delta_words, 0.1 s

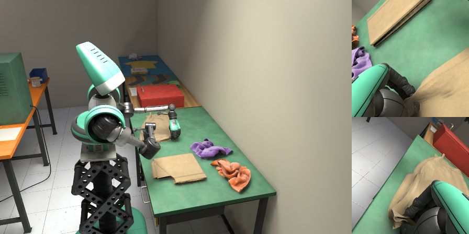R -206 1023 1733, -4 99 12, -24 -12 96, 2, tips 15 28 123, 20 44 123, 3 46 125, -13 47 122, -28 49 110. L -15 1024 1781, -2 100 7, -24 -8 97, 2, tips 16 -37 124, 21 -53 126, 4 -55 126, -13 -47 122, -28 -49 109. Base. Camera 1841, 0 43 90, 100 -1 0

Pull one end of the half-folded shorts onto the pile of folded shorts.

R down 5 tipaway 0 close 2t504534486i499484492m503492495r500500500l500500500 L down 4 away 1 tipaway 0 close 2t504464481i498521490m501514493r500500500l500500500 B500500500
